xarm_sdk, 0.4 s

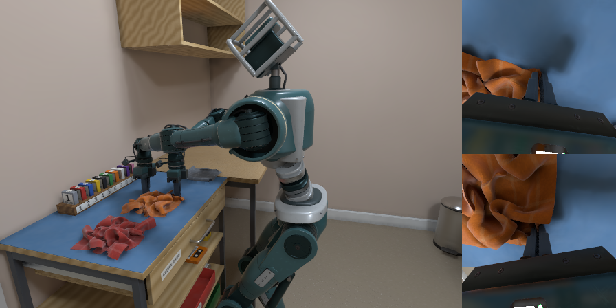R 431 -1 814, -2 8 -100, 20 -98 -9, 3. L 584 3 814, -1 9 -100, 4 -100 -9, 6. Base. Camera -139 973 1303, 31 -91 -27, -95 -31 -2
right.set_servo_cartesian([430.9, -0.6, 813.7, -175.1, 0.1, 11.4])
right.set_gripper_position(26)
left.set_servo_cartesian([584.2, 2.6, 814.3, -175.0, 0.1, 2.2])
left.set_gripper_position(49)
base.move(0.0, 0.0, 0.0)

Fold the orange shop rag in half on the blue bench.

right.set_servo_cartesian([429.9, 1.5, 814.8, -174.9, 0.3, 11.4])
right.set_gripper_position(0)
left.set_servo_cartesian([584.8, 5.6, 815.1, -174.9, 0.3, 2.3])
left.set_gripper_position(8)
base.move(0.0, -0.1, 0.0)
